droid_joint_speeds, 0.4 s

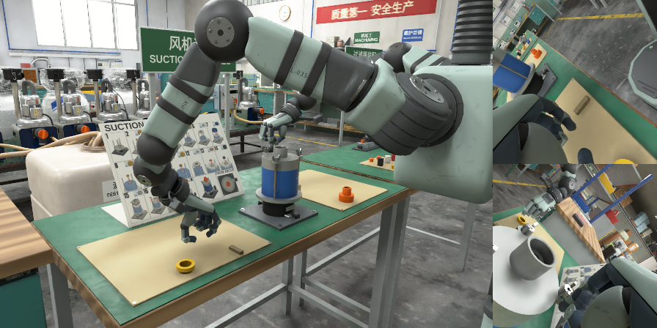R joints 115 25 44 85 -5 -31 -80, 559 -10 184, 6 29 -96, 16 94 29, 0, tips 18 36 68, 15 37 103, 5 37 62, -8 34 56. L joints 128 38 -16 93 -29 -48 -113, 414 351 57, 0 0 -100, 4 100 0, 15, tips 14 -20 90, 14 -59 92, 6 -37 63, -8 -34 55. Torso joints 744. Base. Camera -164 769 416, 70 -67 -26, -69 -73 1

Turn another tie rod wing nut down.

[0.05, -0.03, 0.02, 0.16, 0.02, 0.16, 0.04, 1.00, 0.000, 0.000, 0.000, -0.003, 0.012, 0.005, 0.000, 0.000, 0.000, 0.000, 0.000, 0.000, 0.00, 0.00, 0.00, -0.01, 0.00, 0.00, 0.00, 0.81, 0.000, 0.000, 0.000, 0.000, 0.000, 0.000, 0.000, 0.000, 0.000, 0.000, 0.000, 0.000, 0.000, 0.000, 0.000, 0.000]
